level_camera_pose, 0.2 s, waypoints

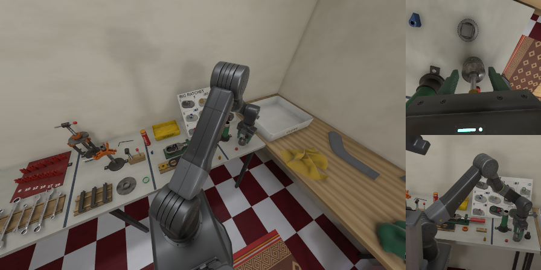R 272 674 606, 0 100 0, 72 0 -69, 62. Camera 719, 0 72 69, 100 0 0
R568668401500600500572500431062

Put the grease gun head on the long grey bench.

R568665402500600500572500431062
